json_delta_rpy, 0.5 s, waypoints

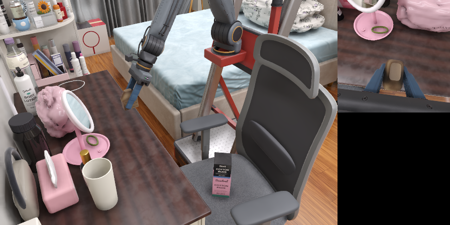R 667 109 855, 54 0 -84, -1 -100 -1, 46. Camera 921 1119 1502, -33 -75 -57, -89 44 -6

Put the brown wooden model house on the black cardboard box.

{"arm": {"position": {"x": -116.4, "y": 158.0, "z": -32.3}, "rotation": {"roll": 1.9, "pitch": 3.1, "yaw": 26.6}, "grip": 0.31}}
